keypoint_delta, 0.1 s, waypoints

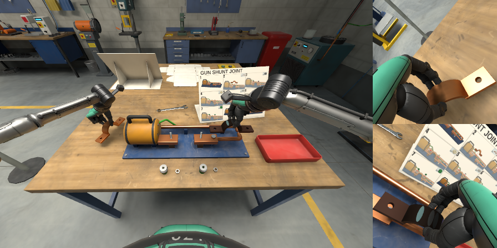R 192 348 366, 0 100 0, 1 0 100, 28, tips 15 25 124, 23 68 125, 7 68 125, -11 43 56, -22 42 51. L -406 447 459, 0 100 0, 95 0 -32, 28, tips 15 -26 124, 24 -70 125, 6 -70 125, -10 -40 59, -21 -40 54. Base. Head 0 42. Camera 521, 0 70 71, 100 0 0

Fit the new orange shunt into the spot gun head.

R570497495500501515499501486t502524493i498486496m499487495r500499500l500500500 L535388492483499499516499503t502475492i499513497m500512495r500499498l500500499 B500499500 E500499
